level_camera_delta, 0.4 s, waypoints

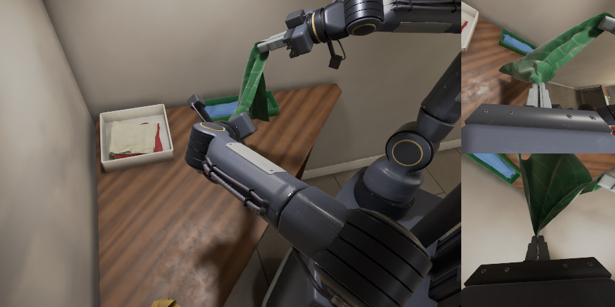R 97 443 675, -78 56 29, -35 0 -94, 2. L 46 564 526, 31 57 76, 79 -60 13, 2. Base. Camera 889, 3 78 62, 100 -4 0

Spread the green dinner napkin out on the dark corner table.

R500500500500500500502 L500500500500500500534
